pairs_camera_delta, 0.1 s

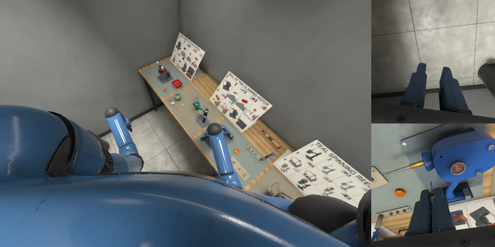R 227 99 845, 34 30 89, -46 -78 43, 7. L -410 50 889, 0 48 88, -95 27 -15, 23. Base. Camera 936, 0 -48 -88

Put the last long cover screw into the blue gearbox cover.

R: position x=-26 y=+1 z=+18 rotation rx=+0.0 ry=-3.6 rz=-5.5 grip=-2 | L: position x=+0 y=+0 z=+0 | base forward=+0 left=+0 turn_left=+0.0
